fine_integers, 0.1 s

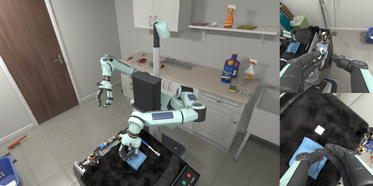R -617 -230 1032, -28 14 -95, -51 82 27, 0, tips 0 -6 177, 15 5 177, -15 8 180. L -497 140 1189, -55 -29 -79, -28 95 -15, 30, tips 0 27 176, 15 -25 178, -15 -26 178. Camera -961 -733 1869, 59 60 -54, 69 -73 -6
-61734,-22981,103200,8300,-27738,-3226,0,0,-645,17683,1517,453,17707,-1517,770,17961,-49692,14033,118868,3012,-24824,3039,3014,0,2725,17633,1517,-2520,17813,-1517,-2559,17775

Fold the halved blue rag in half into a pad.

-61689,-22400,103283,8299,-27736,-3228,0,0,654,17057,1517,-206,17432,-1517,-575,17371,-49696,14028,118866,3013,-24824,3041,3046,0,2729,17708,1517,-2518,17796,-1517,-2539,17774
